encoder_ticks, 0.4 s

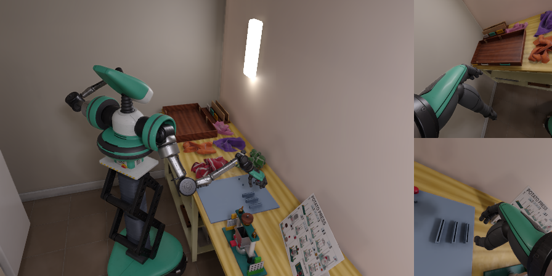R joints -18 34 48 102 20 -78 30, 279 -671 985, -1 -1 -100, 45 -89 0, 40, tips 15 19 124, 23 74 126, 6 74 125, -10 40 66, -21 39 59. L joints 32 81 -2 129 78 -89 38, 394 314 1250, 0 0 -100, -100 0 0, 96, tips 15 12 123, 21 -106 124, 4 -106 125, -13 -107 122, -28 -104 102. Torso joints 387. Base. Camera -960 -1010 2044, 75 41 -52, 50 -86 4
1847,2435,2599,3210,2272,1155,2390,40,15,19,124,23,74,126,6,74,125,-10,40,66,-21,39,59,2408,2971,2030,3511,2937,1032,2484,96,15,12,123,21,-106,124,4,-106,125,-13,-107,122,-28,-104,102,387,0,0,2048

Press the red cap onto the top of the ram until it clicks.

2009,2477,2394,3066,2204,1213,2460,40,15,19,124,23,74,126,6,74,125,-10,40,66,-21,39,59,2409,2970,2029,3510,2938,1032,2484,96,15,12,123,21,-106,124,4,-106,125,-13,-107,122,-28,-104,102,387,0,0,2048
